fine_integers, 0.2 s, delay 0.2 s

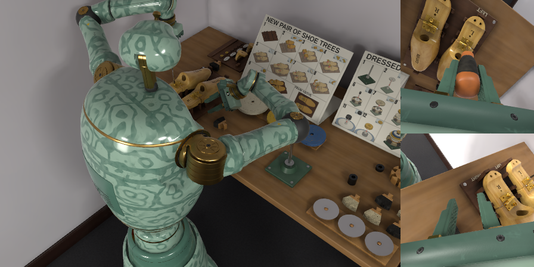R 376 116 960, -51 60 -62, 31 80 51, 33. L 384 358 1088, 1 1 -100, -40 92 1, 29. Base. Camera -345 -805 1982, 41 57 -71, 77 -63 -6
37613,11624,96050,-1723,-23712,-8174,3273,38442,35839,108845,-6439,30670,115,2889,0,0,0

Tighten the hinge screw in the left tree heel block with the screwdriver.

37602,11631,96056,-1723,-23712,-8173,3273,38371,35857,108116,-9616,29856,69,1894,13,-3,1
